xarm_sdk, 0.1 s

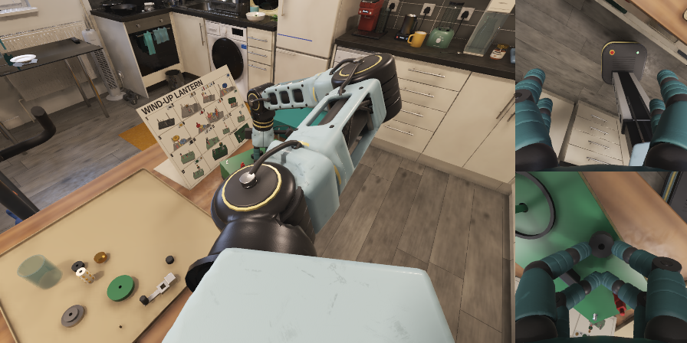R 118 -676 99, 0 1 -100, -13 99 1, 18, tips 18 -16 130, 19 17 131, -19 6 127, -19 -5 127. L 329 227 344, 0 0 -100, 0 -100 0, 112, tips 19 66 131, 19 -66 131, -19 -66 131, -19 66 131. Base. Head -83 44. Camera 62 -83 624, 9 -71 -69, -99 -12 0
right.set_servo_cartesian([117.7, -675.7, 99.1, 179.6, -0.1, -172.6])
right.set_gripper_position(133)
right.move_thumb(18.0, -16.3, 130.1)
right.move_index(18.6, 17.4, 130.6)
right.move_middle(-18.6, 5.7, 126.6)
right.move_ring(-18.6, -5.1, 126.6)
left.set_servo_cartesian([329.0, 226.5, 344.2, -180.0, 0.1, 0.0])
left.set_gripper_position(850)
left.move_thumb(18.6, 66.1, 131.0)
left.move_index(18.6, -66.1, 131.0)
left.move_middle(-18.6, -66.1, 131.0)
left.move_ring(-18.6, 66.1, 131.0)
base.move(0.0, 0.0, 0.0)
head.move(-83.1, 43.9)

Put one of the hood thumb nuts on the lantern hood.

right.set_servo_cartesian([113.6, -688.9, 98.2, 179.8, -0.1, -210.7])
right.set_gripper_position(19)
right.move_thumb(18.4, 1.7, 122.4)
right.move_index(18.6, -11.4, 115.9)
right.move_middle(-18.6, -9.1, 118.2)
right.move_ring(-18.6, 9.6, 118.2)
left.set_servo_cartesian([328.7, 226.3, 344.3, -180.0, 0.0, 0.1])
head.move(-82.9, 43.9)
